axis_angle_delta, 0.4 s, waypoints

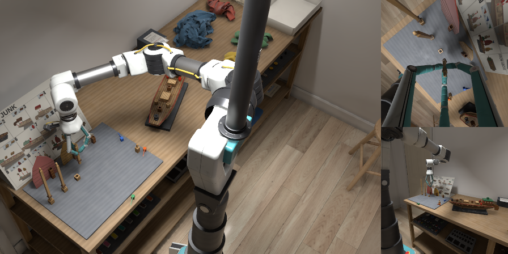R 579 -1 168, 1 0 -100, 33 -95 1, 7, tips 0 -11 199, 9 5 199, -8 5 200. Base. Camera -233 734 1524, 27 -59 -76, -89 -46 5

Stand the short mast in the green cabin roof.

position: -1.7 -15.6 4.3; rotation: 0.02 0.02 -1.00 15.6; gripper: 0.0; thumb: 0.0 0.5 -0.2; index: -0.6 -0.3 -0.2; middle: 0.7 -0.4 -0.3
base: 0.0 0.0 0.0
